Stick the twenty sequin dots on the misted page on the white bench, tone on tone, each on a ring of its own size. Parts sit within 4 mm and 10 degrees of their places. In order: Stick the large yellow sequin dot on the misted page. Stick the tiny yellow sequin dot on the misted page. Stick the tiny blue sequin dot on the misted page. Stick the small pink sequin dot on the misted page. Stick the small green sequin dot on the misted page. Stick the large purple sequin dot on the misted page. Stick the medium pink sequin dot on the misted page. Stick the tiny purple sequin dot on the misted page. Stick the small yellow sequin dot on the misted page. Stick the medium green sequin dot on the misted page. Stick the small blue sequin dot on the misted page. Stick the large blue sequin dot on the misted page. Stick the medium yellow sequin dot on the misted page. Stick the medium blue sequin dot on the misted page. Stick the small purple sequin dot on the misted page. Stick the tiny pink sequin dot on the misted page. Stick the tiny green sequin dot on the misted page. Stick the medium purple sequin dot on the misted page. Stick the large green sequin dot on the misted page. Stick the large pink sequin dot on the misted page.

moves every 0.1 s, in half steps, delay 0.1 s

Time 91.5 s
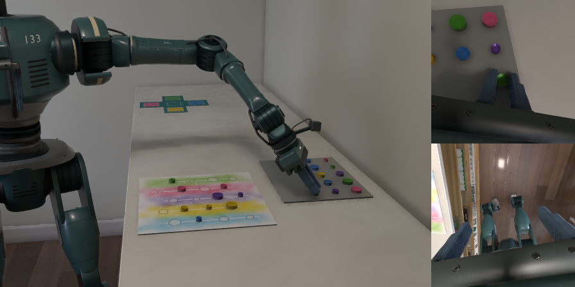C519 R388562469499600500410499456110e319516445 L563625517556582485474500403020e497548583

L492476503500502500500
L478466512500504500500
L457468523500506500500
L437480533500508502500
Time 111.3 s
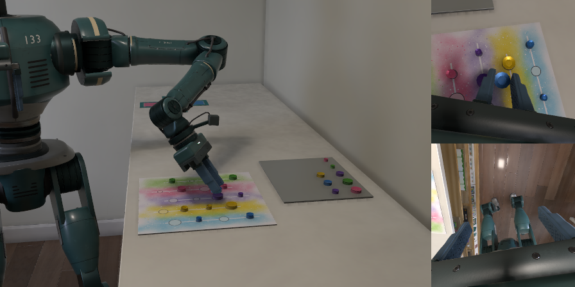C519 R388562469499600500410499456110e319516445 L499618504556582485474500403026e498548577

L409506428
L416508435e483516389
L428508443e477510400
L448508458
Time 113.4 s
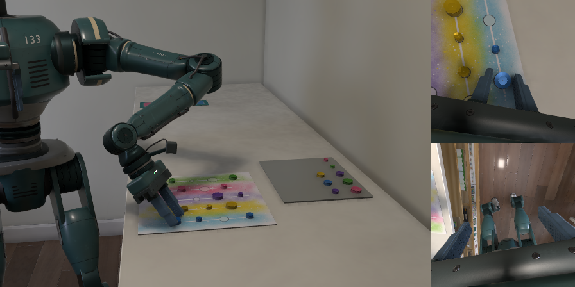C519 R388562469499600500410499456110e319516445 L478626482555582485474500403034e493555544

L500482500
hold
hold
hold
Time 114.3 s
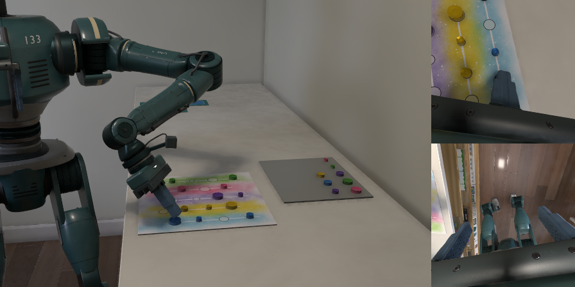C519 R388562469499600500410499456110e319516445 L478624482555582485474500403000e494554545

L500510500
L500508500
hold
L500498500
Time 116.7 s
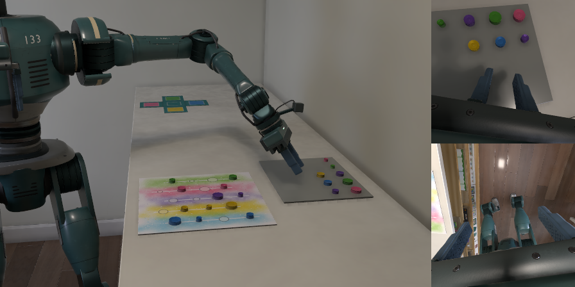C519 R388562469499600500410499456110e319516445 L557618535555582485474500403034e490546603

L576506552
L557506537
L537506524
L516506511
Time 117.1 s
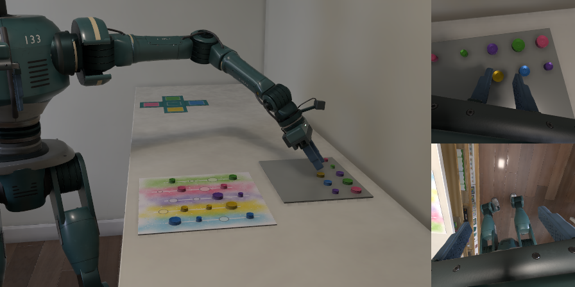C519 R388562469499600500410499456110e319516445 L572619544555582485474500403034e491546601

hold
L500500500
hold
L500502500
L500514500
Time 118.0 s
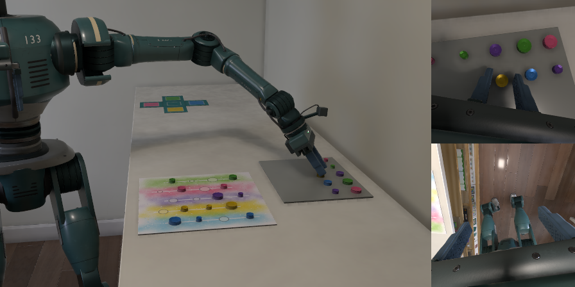C519 R388562469499600500410499456110e319516445 L573625545555582485474500403034e492547599

hold
hold
L500500500500500500495
hold
hold
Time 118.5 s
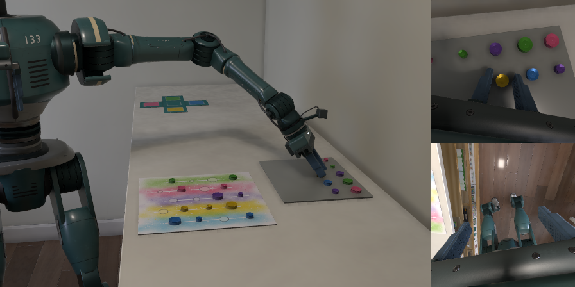C519 R388562469499600500410499455110e319516445 L573625545555582485474500403029e492547598

hold
L500500500500500500486
hold
hold
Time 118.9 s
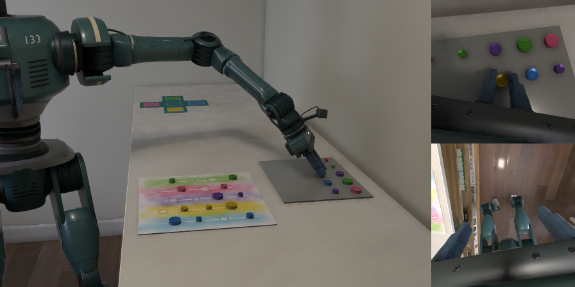C519 R388562469499600500410499456110e319516445 L573625545555582485474500403021e492547598

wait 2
L500492500
L498482500
L487472494
L469468487
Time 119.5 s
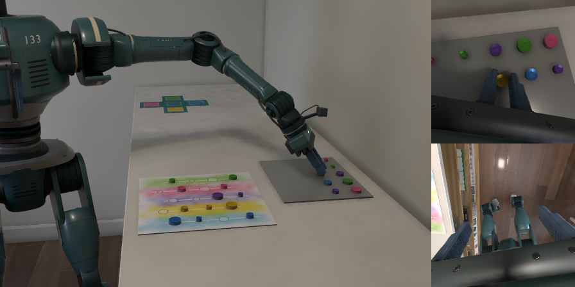C519 R388562469499600500410499456110e319516445 L573624545555582485474500403020e492547599

L447476474
L429486465
L414494458
L405496455
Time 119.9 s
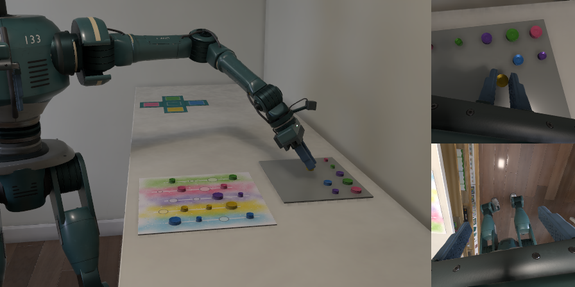C519 R388562469499600500410499456110e319516445 L565619541555582485474500403020e489545604

L401498454
L401498452
L401500452
L401500452
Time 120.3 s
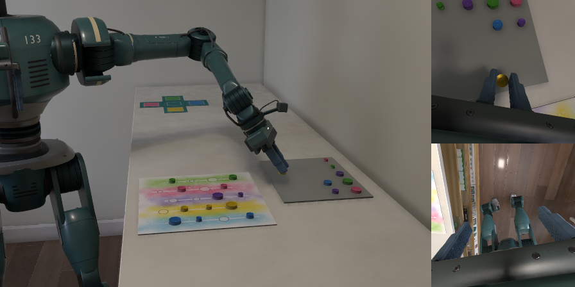C519 R388562469499600500410499456110e319516445 L542618531555582485474500403020e489545605

L401502452
L401502452
L401502452
L401502452
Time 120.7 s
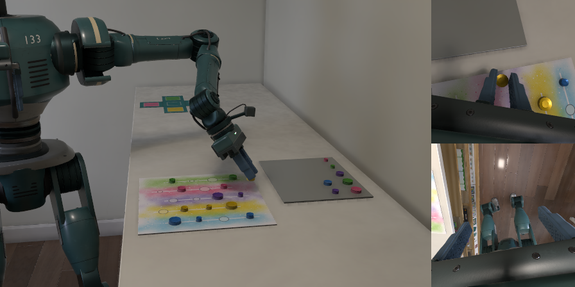C519 R388562469499600500410499456110e319516445 L521618521555582485474500403020e491546600

L401502454500498500500e525514433
L401504454e523516419
L403504451e519520406
L401506452e513524396
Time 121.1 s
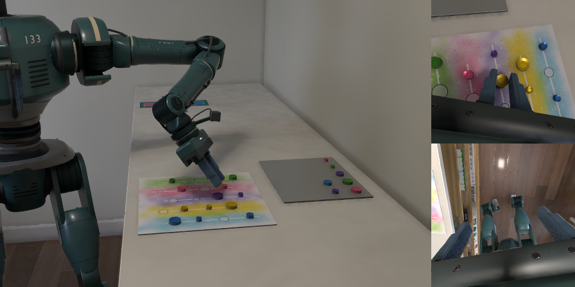C519 R388562469499600500410499456110e319516445 L502618513556582485475500403020e496550586

L399506452e506528391
L401508454e497528387
L408508457
L421508463
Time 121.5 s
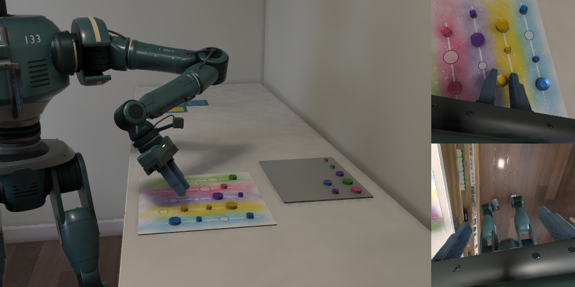C519 R388562469499600500410499456110e319516445 L481619503556582486475500403020e497555563

L441510473
L462508482
L482506491
hold
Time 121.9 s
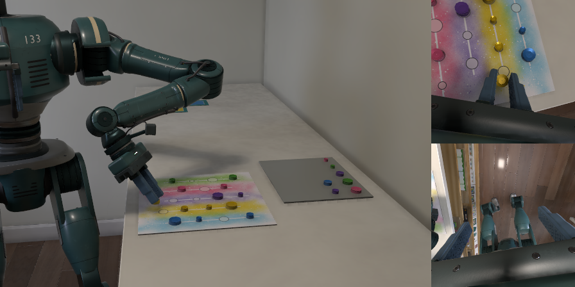C519 R388562469499600500410499456110e319516445 L465621496556582486475500403020e494560548

hold
hold
L520506497
L537514494
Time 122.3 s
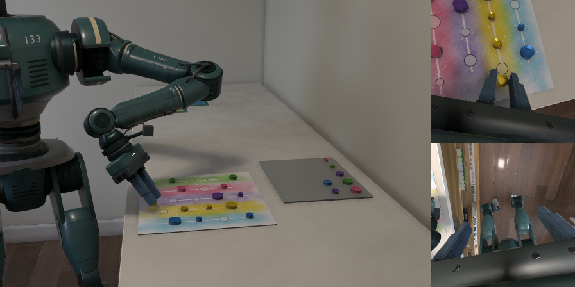C519 R388562469499600500410499455110e319516445 L465621496555582486475500403020e493561547

L534518494
L518516497
L506516499
L502514500500500500510
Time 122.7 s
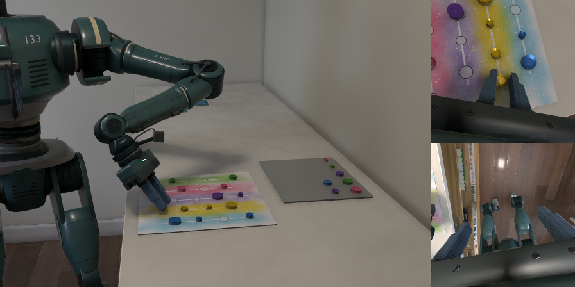C519 R388562469499600500410499456110e319516445 L471625495555582486475500403020e494560551

L500510500500500500508
hold
hold
hold
hold
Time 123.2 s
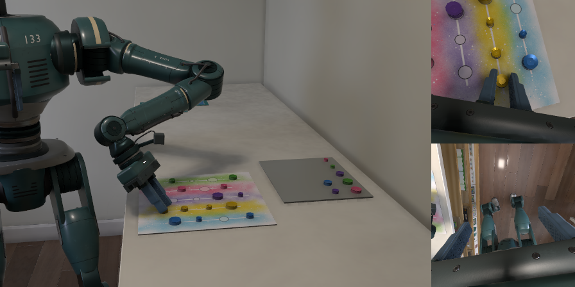C519 R388562469499600500410499456110e319516445 L471626495556582486475500403020e494561551

hold
hold
L498496500
L500488500
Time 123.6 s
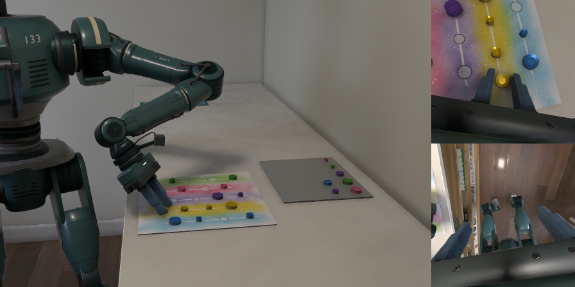C519 R388562469499600500410499456110e319516445 L471626495556582486475500403028e494561551

L500478500
L500482500
hold
L500500500
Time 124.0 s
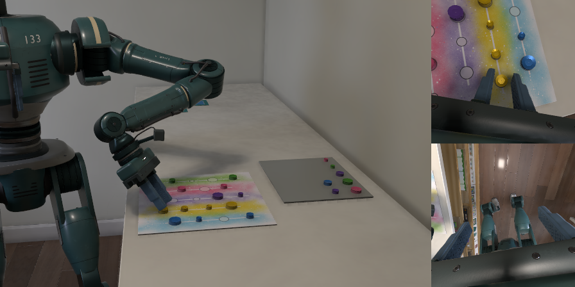C519 R388562469499600500410499456110e319516445 L470623495555582486475500403028e495560551

L500500500500500500472
hold
hold
hold
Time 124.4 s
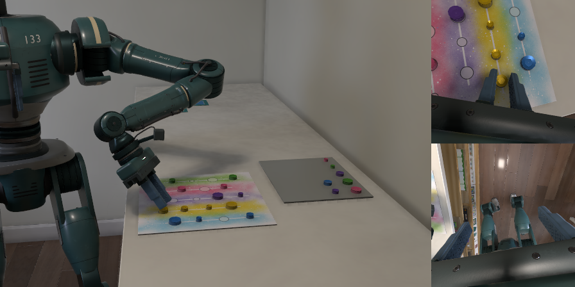C519 R388562469499600500410499456110e319516445 L470623495555582486475500403016e495560551

hold
hold
L500502500
L500506500
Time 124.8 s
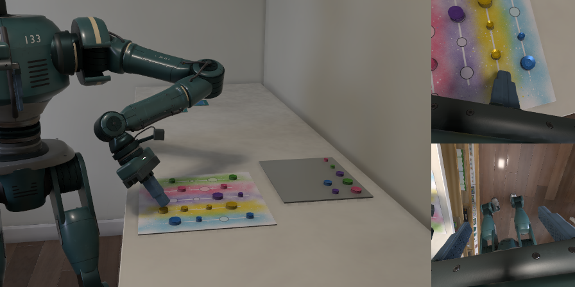C519 R388562469499600500410499456110e319516445 L470623495555582486475500403000e495560551

L500508500
L500510500e499498496
L500510500
L500508500
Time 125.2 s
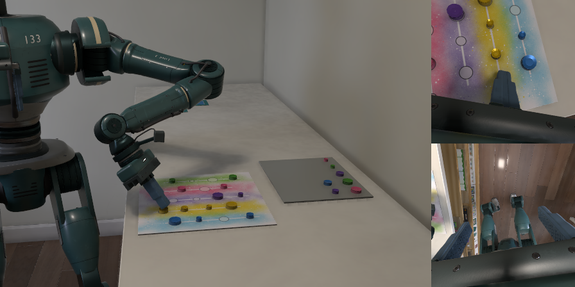C519 R388562469499600500410499456110e319516445 L471625495555582486475500403000e494560551

hold
L500498500
L502484502
L515472506
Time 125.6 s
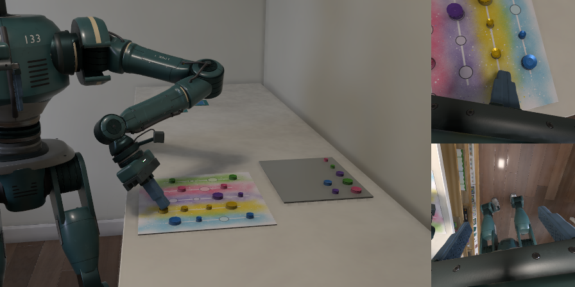C519 R388562469499600500410499456110e319516445 L470624495556582486475500403000e494560551

L532468511500500500534
L556478521
L578486528
L593492535
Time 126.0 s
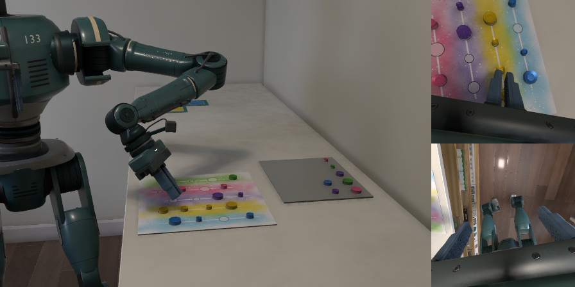C519 R388562469499600500410499456110e319516445 L479619498555582486475500403011e496556558

L602494540
L606494541
L608494539500502500500
L608496539
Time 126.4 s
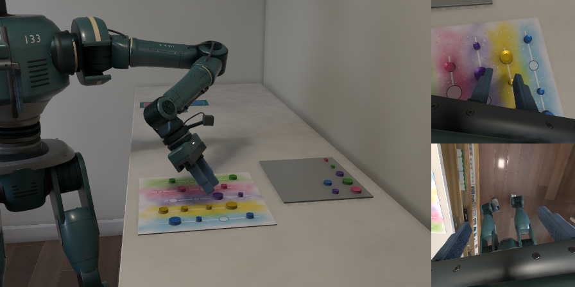C519 R388562469499600500410499456110e319516445 L501618505555582486475500403034e497551578

L606498539
L606498541
L606500541
L606500539
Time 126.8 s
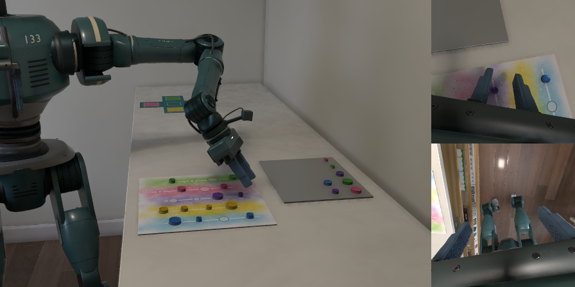C519 R388562469499600500410499456110e319516444 L524617513555582485474500403034e494548592

L606500539
L606500539
L606502539
L604504539
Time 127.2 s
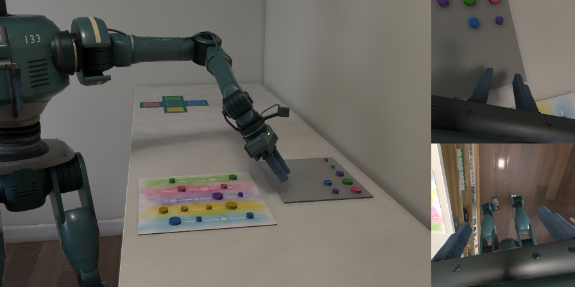C519 R388562469499600500410499456110e319516445 L546618521555582485474500403034e493547596

L602506538
L595506535
L584506530
L562508522
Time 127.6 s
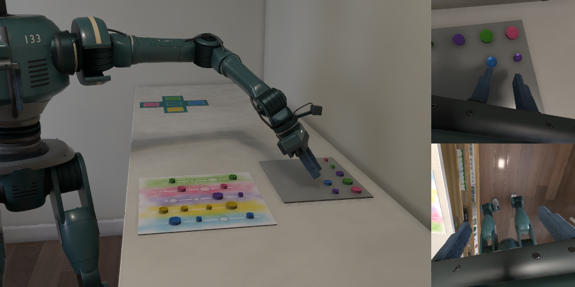C519 R388562469499600500410499456110e319516445 L567619529555582485474500403034e494548594

L539508514e507500481
L517506505
hold
hold
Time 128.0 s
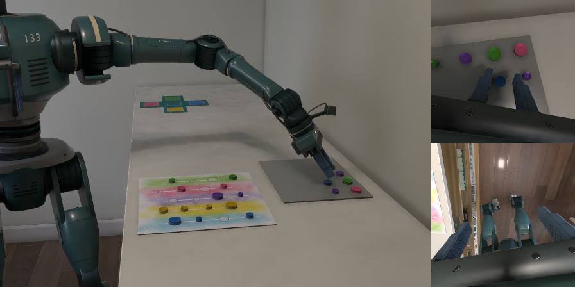C519 R388562469499600500410499455110e319516444 L575620531555582485474500403034e495548590

hold
L498514502
L498528502
L500528500
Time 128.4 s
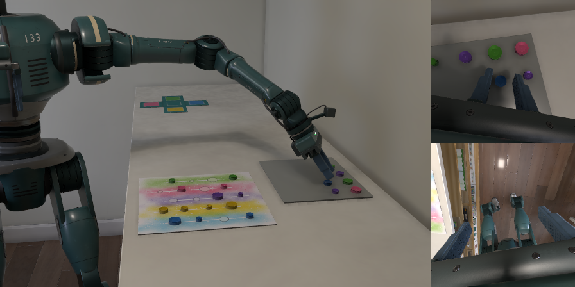C519 R388562469499600500410499455110e319516444 L575622532555582485474500403034e495549589

L500520500
hold
hold
hold
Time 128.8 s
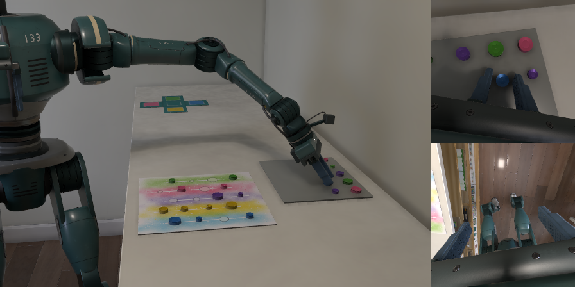C519 R388562469499600500410499456110e319516444 L575626532555582485474500403034e495550588

L500500500500502500495
L500502500
hold
hold
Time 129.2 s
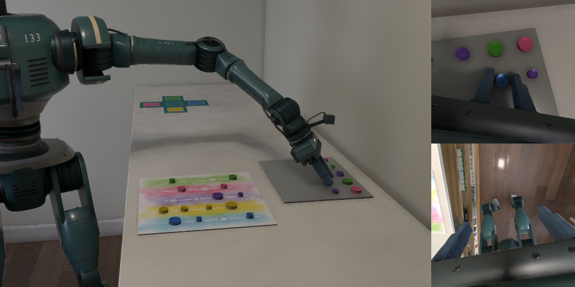C519 R388562469499600500410499456110e319516444 L575626532555582485473500404029e495550588

L500500498500500500486
hold
hold
hold
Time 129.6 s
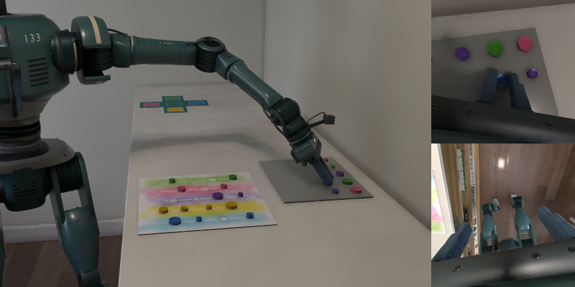C519 R388562469499600500410499456110e319516444 L575626532555582485473500404020e495550588

L500498500
L500490500
L498482500
L487472494
L471466485
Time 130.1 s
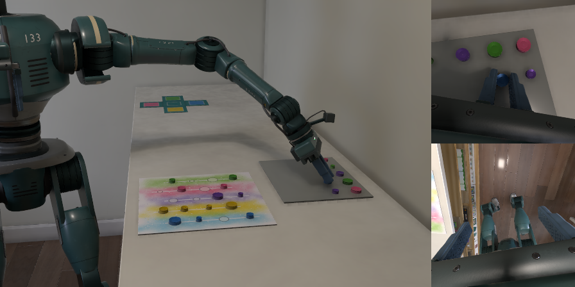C519 R388562469499600500410499456110e319516444 L574624531555582485473500404020e495549589

L448474470
L430486457
L416494447
L407496443
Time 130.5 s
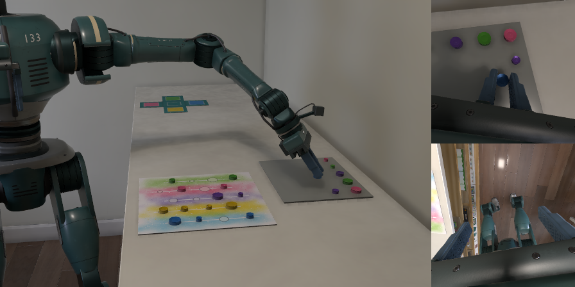C519 R388562469499600500410499456110e319516444 L564618526556582485473500404020e494548593

L403496439
L401498440
L401500440
L403502439e512504462
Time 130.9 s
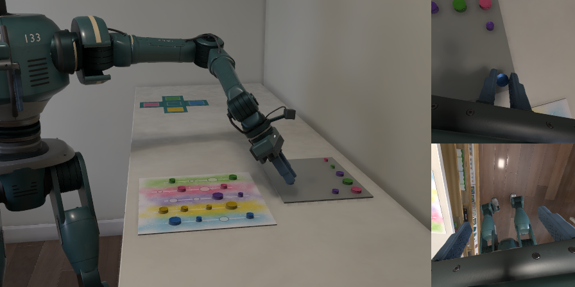C519 R388562469499600500410499456110e319516444 L544617514556582485473500404020e495548591

L403504439e512504453
L403502439e512504441
L401506442
L403506441
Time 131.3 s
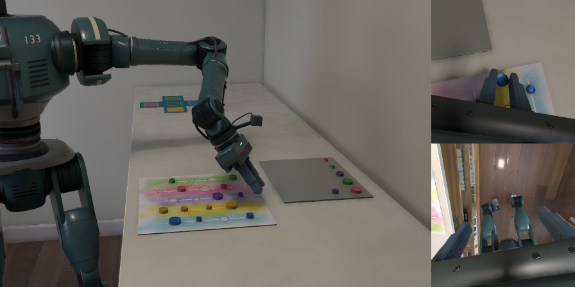C519 R388562469499600500410499456110e319516445 L523618501555582485473500404020e497549581

L410510446
L423510452
L443510465
L462510478
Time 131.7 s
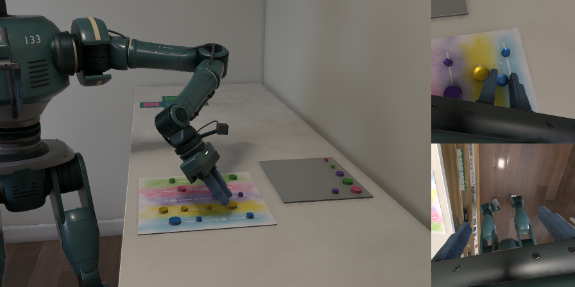C519 R388562469499600500410499456110e319516445 L504619490555582485473500404020e498552567

L482506489498500500500
hold
hold
hold
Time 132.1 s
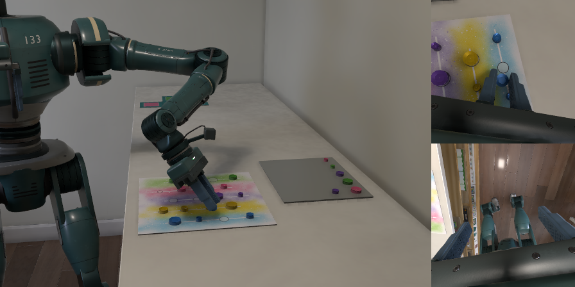C519 R388562469499600500410499455110e319516445 L499621487555582484474500404020e497554562

L521510494
L539520489
L535522492
L520518497
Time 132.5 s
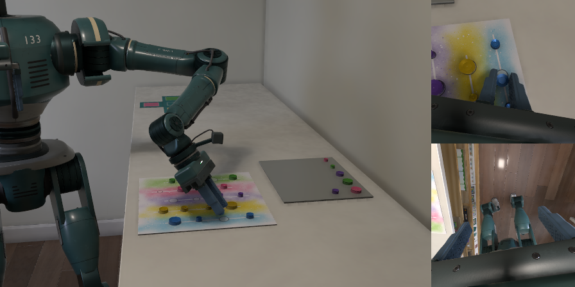C519 R388562469499600500410499456110e319516445 L504623486555582485474500404020e497554562

L506516499
L502514498500500500510
L500510498500500500508
hold
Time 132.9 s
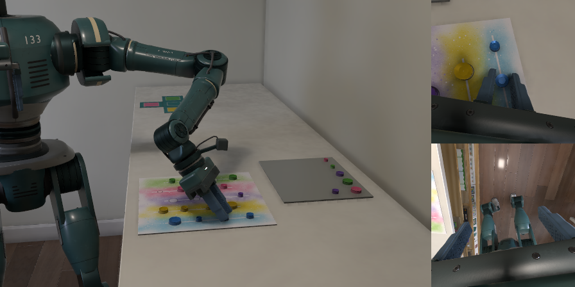C519 R388562469499600500410499456110e319516445 L506627485555582484473500404029e497556562

hold
L500498500e502490498
L500488500e502486502
L500478500
